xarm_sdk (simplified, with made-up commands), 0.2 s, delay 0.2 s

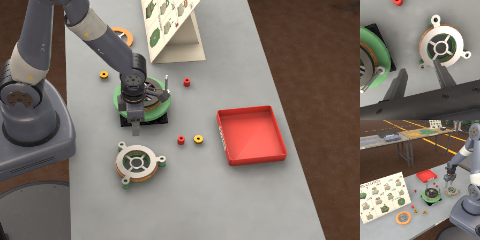R 331 -118 925, 1 -1 -100, -30 -95 1, 52. Base. Camera -95 -1137 2277, 31 56 -77, 90 -44 5
arm.set_servo_cartesian([331.1, -118.1, 924.9, 179.5, -0.6, -17.6])
arm.set_gripper_position(401)
base.move(0.0, 0.0, 0.0)

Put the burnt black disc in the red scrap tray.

arm.set_servo_cartesian([363.4, -63.8, 993.1, 179.6, -0.4, -17.6])
base.move(-0.2, 0.1, 0.0)
